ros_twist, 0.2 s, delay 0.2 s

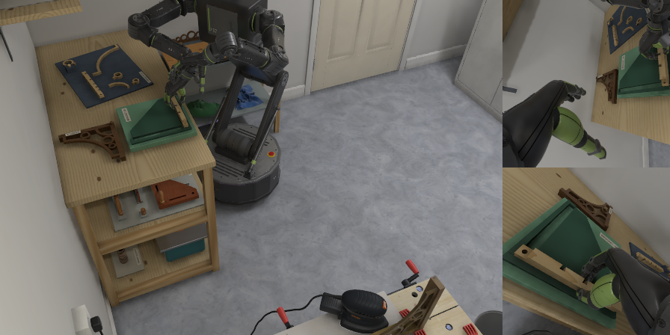R 443 -22 66, -1 0 -100, 80 -60 -1, 16, tips 15 32 124, 24 62 125, 7 63 125, -10 43 56, -22 42 51. L 612 196 360, 40 -13 -91, -1 99 -14, 96, tips 15 12 123, 21 -106 124, 4 -106 125, -13 -107 122, -28 -104 102. Base. Camera 1728 1132 1370, -61 -36 -71, -52 86 0

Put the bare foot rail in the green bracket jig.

right_twist: {linear: {x: 0.003, y: -0.005, z: -0.009}, angular: {x: 0.00, y: 0.00, z: 0.00}}
right_gripper: {position: 0.001}
right_thumb: {thumb_x: 0.000, thumb_y: 0.000, thumb_z: 0.000}
right_index: {index_x: 0.000, index_y: 0.000, index_z: 0.000}
right_middle: {middle_x: 0.000, middle_y: 0.000, middle_z: 0.000}
right_ring: {ring_x: 0.000, ring_y: 0.000, ring_z: 0.000}
right_little: {little_x: 0.000, little_y: 0.000, little_z: 0.000}
left_twist: {linear: {x: 0.000, y: 0.000, z: 0.003}, angular: {x: 0.00, y: 0.00, z: 0.00}}
left_gripper: {position: 0.096}
left_thumb: {thumb_x: 0.000, thumb_y: 0.000, thumb_z: 0.000}
left_index: {index_x: 0.000, index_y: 0.000, index_z: 0.000}
left_middle: {middle_x: 0.000, middle_y: 0.000, middle_z: 0.000}
left_ring: {ring_x: 0.000, ring_y: 0.000, ring_z: 0.000}
left_little: {little_x: 0.000, little_y: 0.000, little_z: 0.000}
cmd_vel: {linear: {x: 0.000, y: 0.000}, angular: {z: 0.00}}
